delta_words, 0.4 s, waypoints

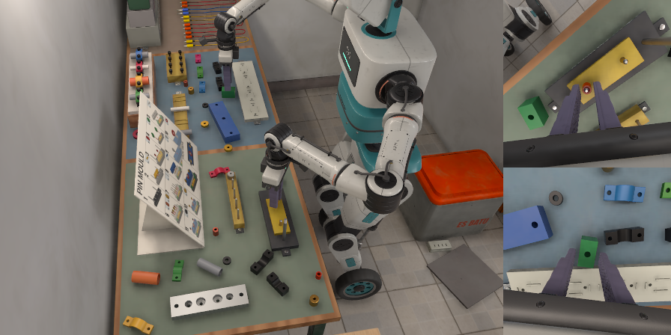R -91 1052 1440, 0 100 0, 3 0 100, 40. L 73 1060 863, 0 100 0, -35 0 -94, 23. Base. Camera 1110, 0 73 69, 100 0 0

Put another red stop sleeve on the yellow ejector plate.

R right 0 L right 13 up 63 near 26 tipaway 0
